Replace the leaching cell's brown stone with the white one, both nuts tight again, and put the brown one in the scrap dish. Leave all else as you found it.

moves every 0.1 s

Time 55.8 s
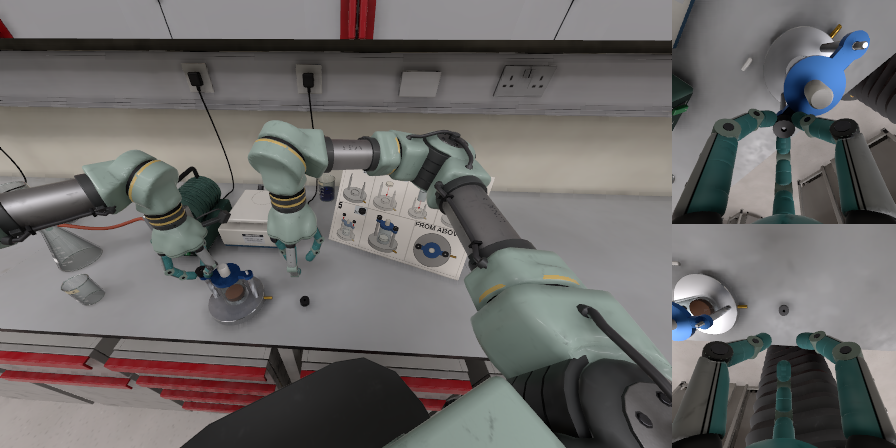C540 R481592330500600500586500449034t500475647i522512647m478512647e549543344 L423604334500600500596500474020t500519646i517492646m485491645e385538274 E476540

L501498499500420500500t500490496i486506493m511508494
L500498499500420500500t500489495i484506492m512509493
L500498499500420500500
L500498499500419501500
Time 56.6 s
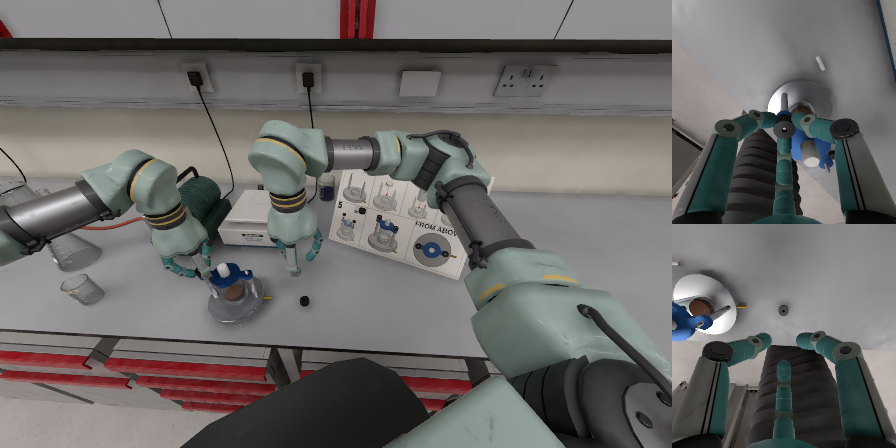C540 R481592330500600500586500449034t500475647i522512647m478512647e549543344 L423603333500600500509500600020t500519646i515491646m484492646e384547275 E476540

L500494499500518500500t500501500i501500500m499500500
L500494499500556500500t500502500i502499500m498499500
L500495499500573500500t500503499i503499499m498498499
L501498498500578500500t500504499i504498499m498498499
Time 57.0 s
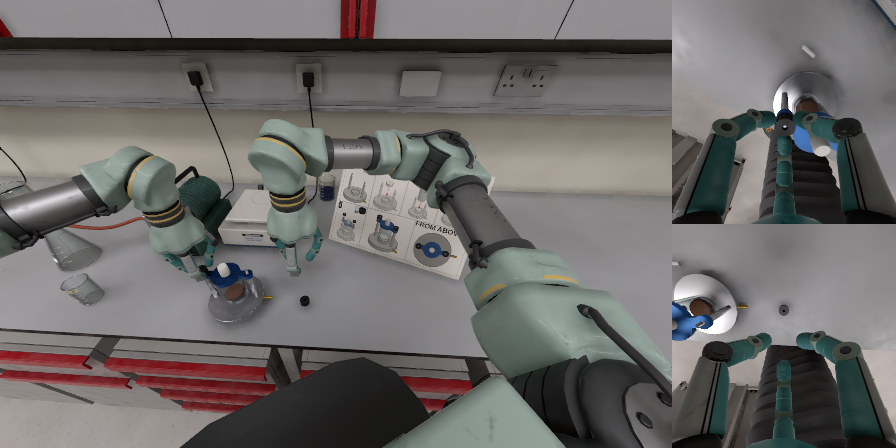C540 R481592330500600500586500449034t500475647i522512647m478512647e549543344 L423602334500600500559500581026t500522646i518490646m482490646e384544275 E476540

L501501498500580500500t500497501i499501501m502500501e503491502
L501502499500580500500t500495499i494503498m506503498
L500502499500576500500t500499501i499500501m501500501
L500501499500555500500t500499499i499500499m501501499
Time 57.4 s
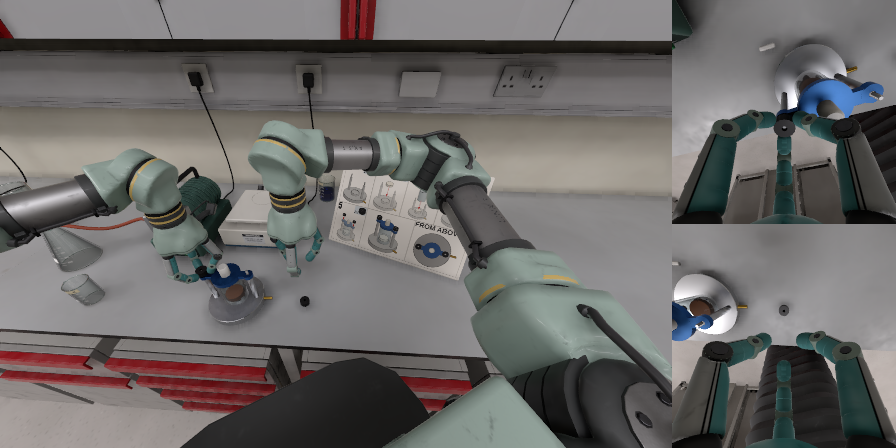C540 R481592330500600500586500449034t500475647i522512647m478512647e549543344 L423603334500600500600500507024t500521646i517490646m483491646e385540274 E476540

L500501498500528500500t500494498i494505497m507504497
L501499498500488500500t500488495i487509493m514507493
L501499498500455500500i488508494m512506494
L501499499500433500500i488508494m511507494
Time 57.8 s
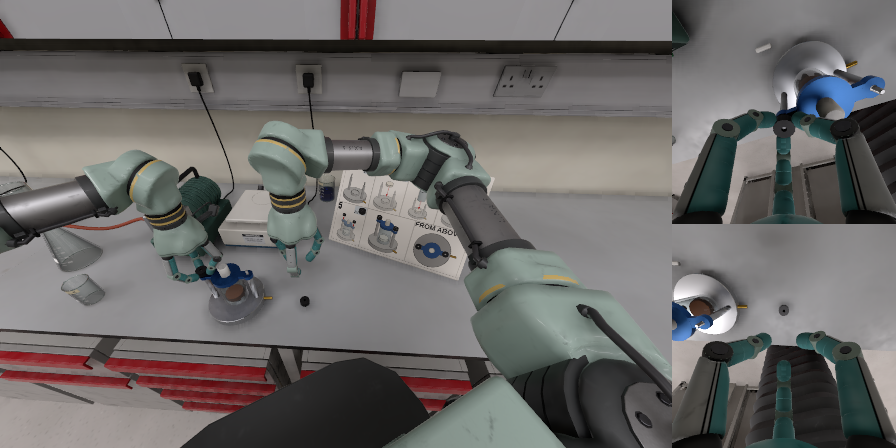C540 R481592330500600500586500449034t500475647i522512647m478512647e549543344 L423604333500600500598500519020t500519646i516491645m486491645e385540274 E476540

L500498499501423500500
L500498499501421500500t500489495i486509493m512508493e499518502
L500498499501420500500
L500499499500420500500m513508493
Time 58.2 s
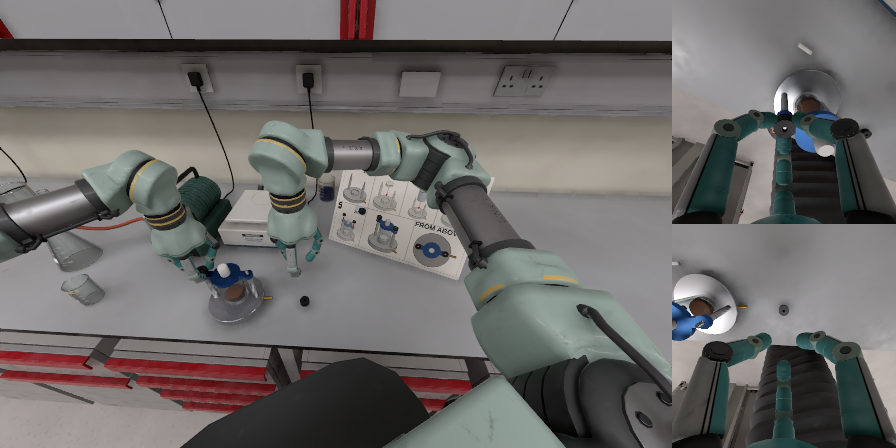C540 R481592330500600500586500449034t500475647i522512647m478512647e549543344 L423604334500600500548500588020t500519646i515491645m485492645e384545274 E476540

L500498499500428500500t500491496i490506495m510506495
L500497499500469500500t500497499i497502499m504502499
L500496499500517500500t500501500i501500500m500499500
L500496499500555500500t500502500i502499500m499499500
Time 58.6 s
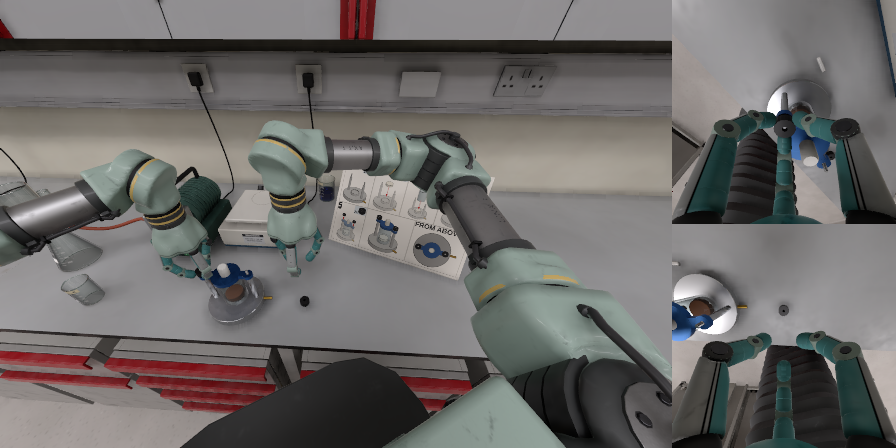C540 R481592330500600500586500449034t500475647i522512647m478512647e549543344 L423603333500600500522500598023t500520646i516490646m483491646e384547275 E476540

L500496499500573500500t500503500i503499500m498498500
L501496499500578500500t500504500i504498500m498498499
L501497498500580500500m498498499e503488501
L501497499500580500500i503499500m497498500
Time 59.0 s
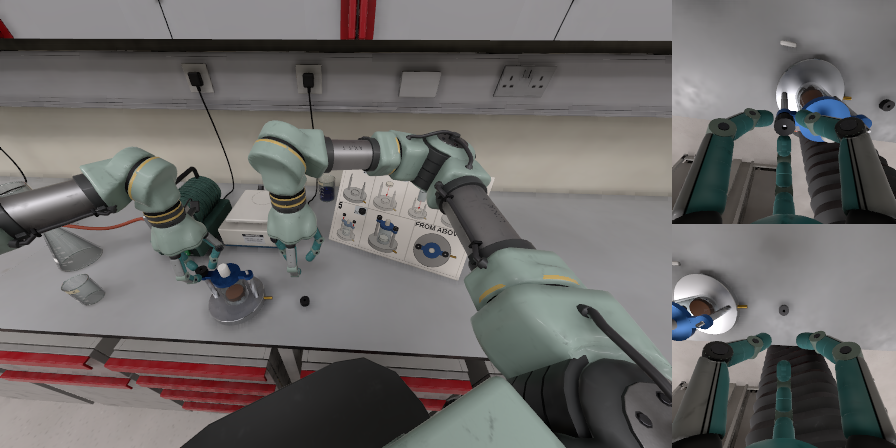C540 R481592330500600500586500449034t500475647i522512647m478512647e549543344 L423602334500600500588500547030t500524646i520488646m481489645e385542274 E476540

L501498498500580500500t500501500i503499500m497498501
L500499499500580500500t500501500
L500501499500580500500i502499501m498499501
L500501499500580500500
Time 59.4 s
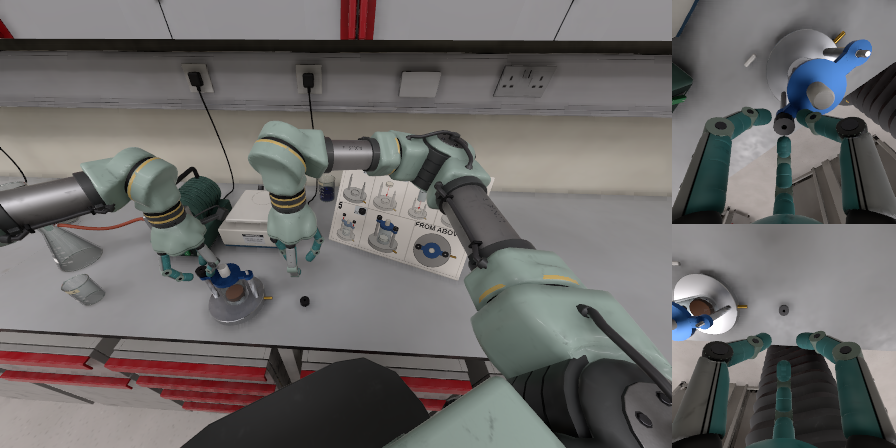C540 R481592330500600500586500449034t500475647i522512647m478512647e549543344 L423603334500600500592500461034t500525646i522488646m478488646e385538274 E476540

L501502499500580500500t500497500i497501500m503502500
L501501499500580500500t500496500i496502500m504502500
L501501498500576500500i496502500m504502500
L500500498500555500500t500496500i496502500m504502500
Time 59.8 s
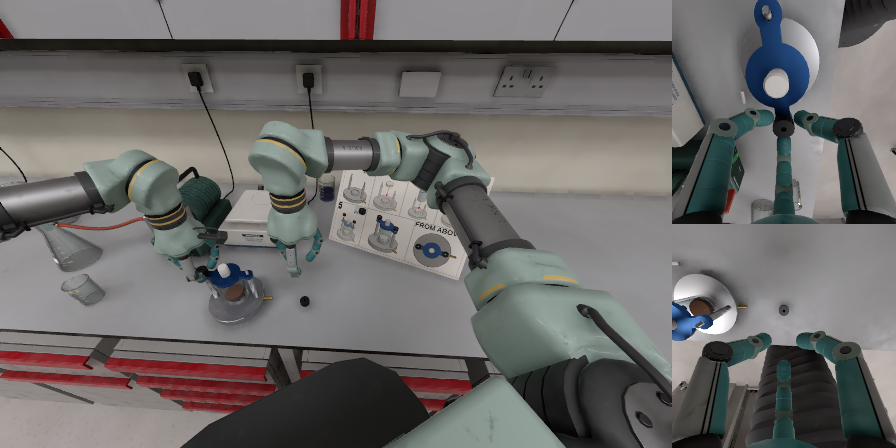C540 R481592330500600500586500449034t500475647i522512647m478512647e549543344 L423604334500600500530500405027t500521646i519489647m482489647e386534274 E476540

L500499498500531500500t500499500i498501499m502501499
Lt500495498i493504497m507504497
Lt500491496i488507494m512507494
L501499499500501500500t500494498i491506496m508505496
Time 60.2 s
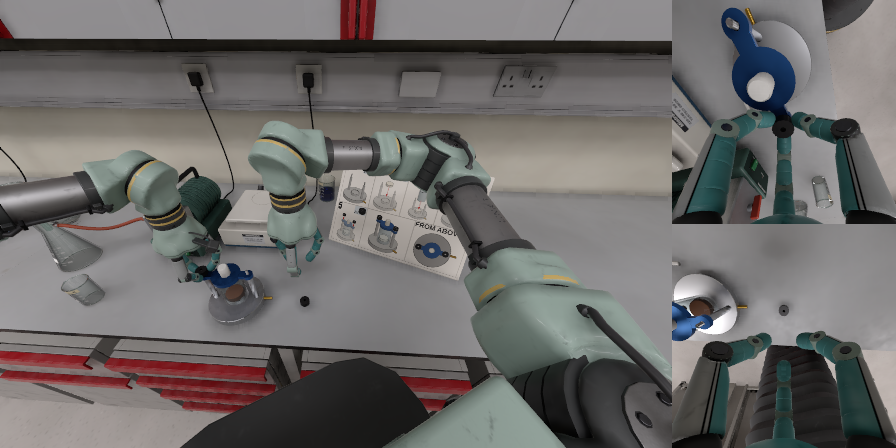C540 R481592330500600500586500449034t500475647i522512647m478512647e549543344 L423604334500600500512500401021t500518646i516490646m485492645e386534274 E476540

Lt500494498i490506496m509505496
Li490507495
L501498498500487500500t500493497m510504495e501507503
L501498498500463500500
L500498498500440500500
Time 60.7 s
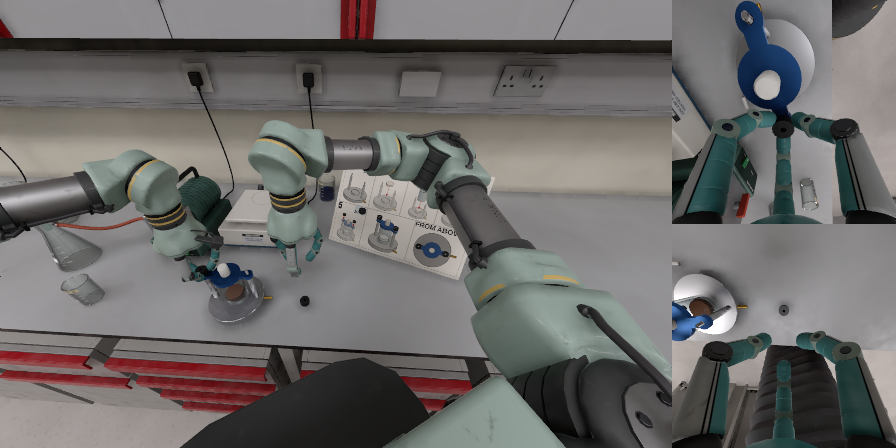C540 R481592330500600500586500449034t500475647i522512647m478512647e550543344 L423603333500600500533500406020t500518645i517491646m485491645e386534274 E476540

L501498499500427500500i489506494m510506495
L501498499500422500500t500493497i487505494m510507495
L501498499500420500500t500491496i485506493m511508494
L500498499500420500500t500490496i484507492m513509493
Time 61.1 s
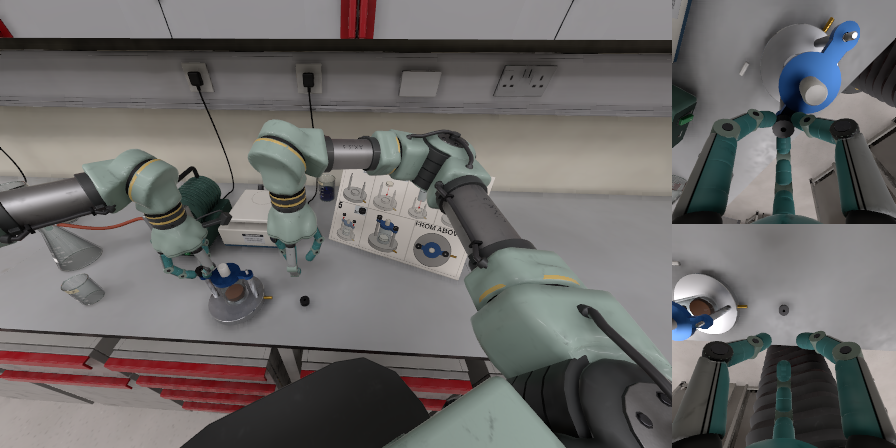C540 R481592330500600500586500449034t500475647i522512647m478512647e549543344 L423603333500600500593500463020t500518645i517491646m485491645e385537274 E476540

L500498499501420500500
L500498499501420500500t500490495e499516503
L500498499500420501500
L500498499500419500500
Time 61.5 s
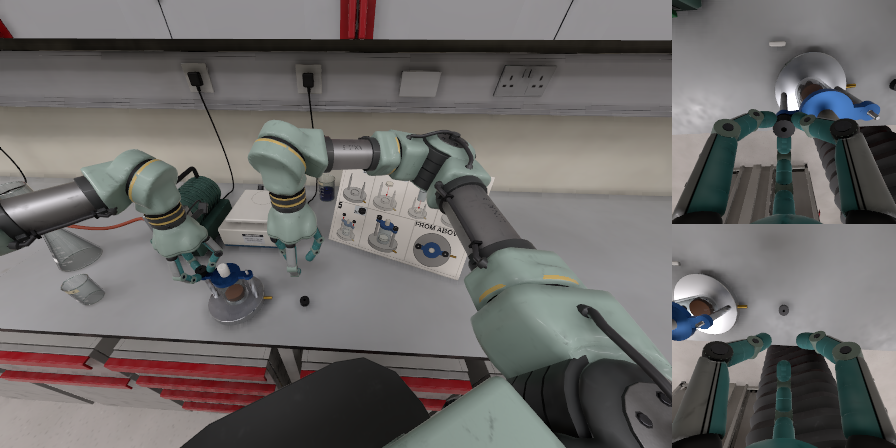C540 R481592330500600500586500449034t500475647i522512647m478512647e549543344 L423603334500600500587500549020t500518646i516491646m485492645e384542274 E476540

L500498499500419500500
L500498499500419500500
L500498499500420501500
L500498499500447501500t500495498i492503497m507504497
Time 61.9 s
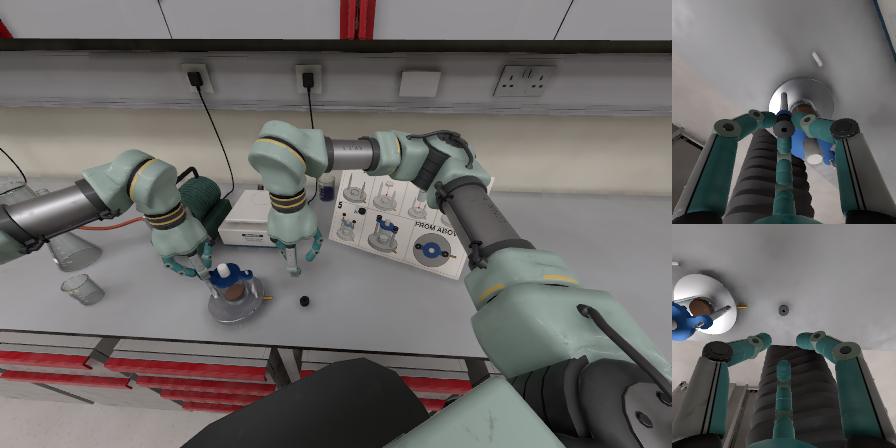C540 R481592330500600500586500449034t500475647i522512647m478512647e549543344 L423603334500600500517500599020t500518645i516491646m485492646e384546275 E476540

L500497499500494501500t500499500i500500501m501500500
L500496498500539500500t500502500i501499500m499499500e501494500
L500495498500566500500t500503500i502499500m498499500e501489499
L500495498500576500500t500504499i503499499m498498499
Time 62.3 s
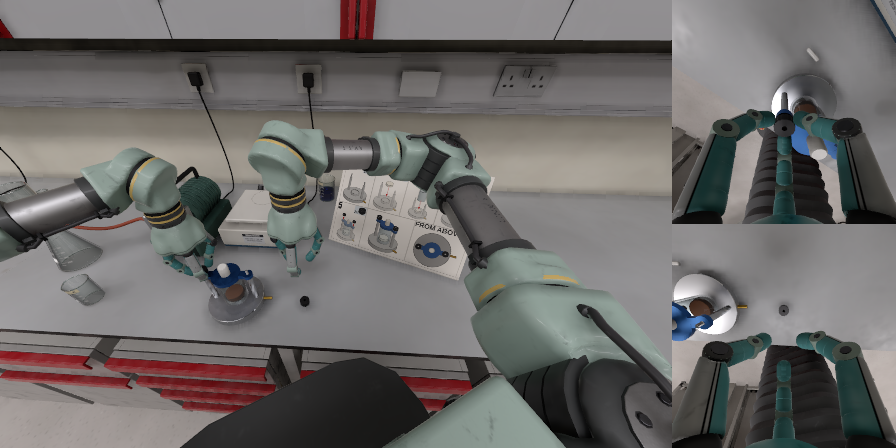C540 R481592330500600500586500449034t500475647i522512647m478512647e549543344 L423603334500600500550500587025t500521646i517490646m482491646e384545275 E476540

L500496499500579500500i504499499m498498499
L501497499500580500500t500502500i503498500m497498500
L501499499500580500500t500502501i503498501m497498501
L501499499500580500500t500502501m497498501
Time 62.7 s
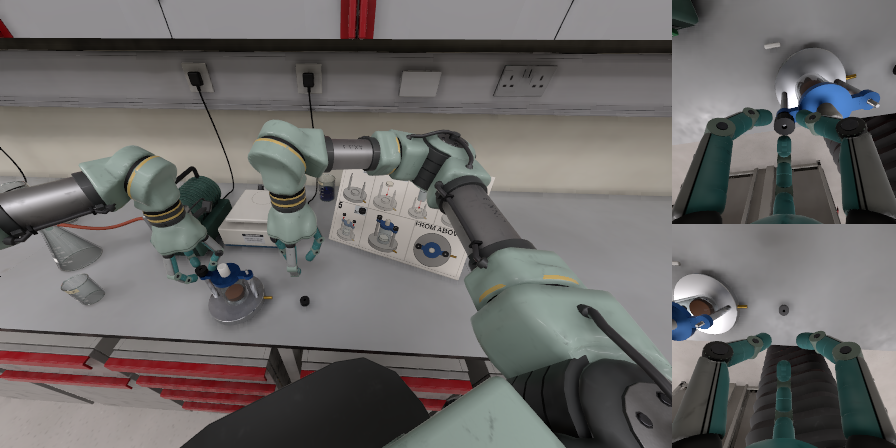C540 R481592330500600500586500449034t500475647i522512647m478512647e549543344 L423602334500600500599500516032t500524646i521488646m479489646e385540274 E476540

L500500498500580500500
L500500499500580500500
L500502498499580500500
L501502499499580500500t500496500i496503500m504502500e504496503
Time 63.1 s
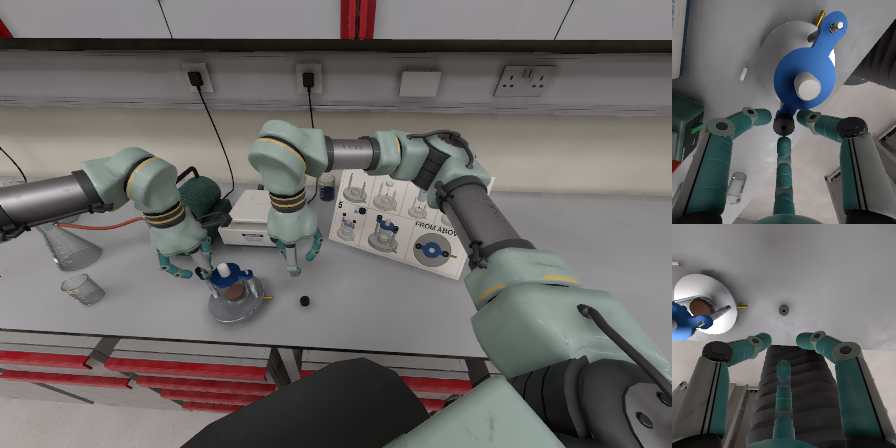C540 R481592330500600500586500449034t500475647i522512647m478512647e549543344 L423603334500600500575500433034t500525646i522487647m478488647e386536274 E476540

L501501499499580500500
L501500499500567500500t500496500i495503500m504502500
L500499499500544500500t500496500m504502500
L500499498500508500500t500498499i496502498m504502498
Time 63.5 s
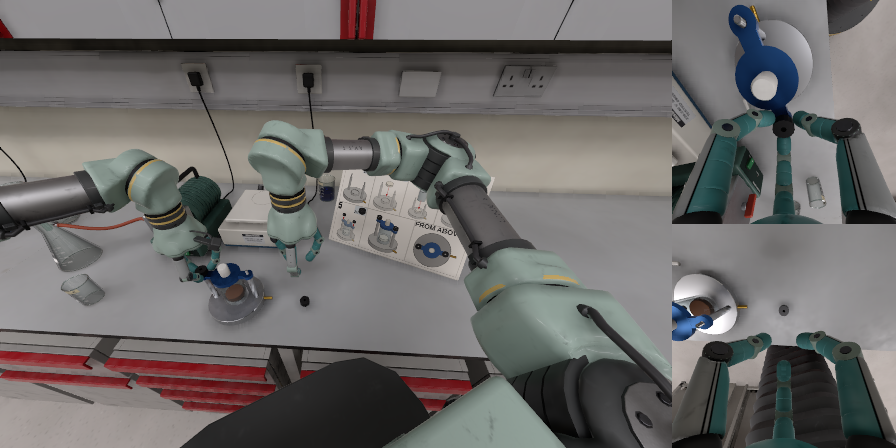C540 R481592330500600500586500449034t500475647i522512647m478512647e549543344 L423603334500600500516500401024t500520646i518490647m483490647e386534274 E476540

L500499498500470500500t500494498i490506495m509505496
L500499498500442500500t500493497i488507494m510506495
L501499498500427500500
L501498499501422500500i488506494
